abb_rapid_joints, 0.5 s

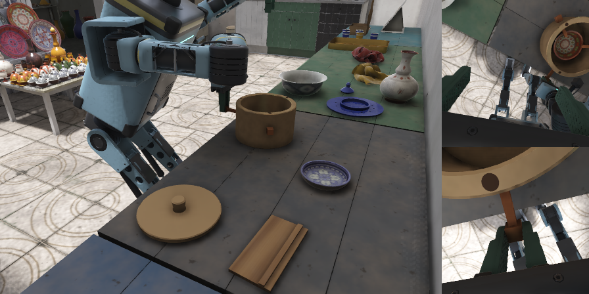R joints 119 19 -96 129 -93 85 -54, 313 -33 78, 0 0 -100, -27 -96 0, 19. L joints 147 28 -76 91 -62 115 -107, 442 130 402, 0 0 -100, 0 -100 0, 110. Torso joints 384. Base. Camera 564 -1104 514, -21 85 -48, 97 23 -1
T_ROB_R: MoveAbsJ [119.0,18.6,-96.0,129.0,-93.2,85.2,-54.0], vmax, fine, tool0;
T_ROB_R: g_MoveTo 18.8;
T_ROB_L: MoveAbsJ [146.9,27.9,-75.8,90.9,-61.9,114.9,-107.4], vmax, fine, tool0;
T_ROB_L: g_MoveTo 110.0;
Set_torso [384.2];
Set_base [0.0,0.0,0.0];

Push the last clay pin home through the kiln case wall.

T_ROB_R: MoveAbsJ [119.0,22.2,-95.7,123.6,-92.7,85.3,-62.9], vmax, fine, tool0;
T_ROB_R: g_MoveTo 0.0;
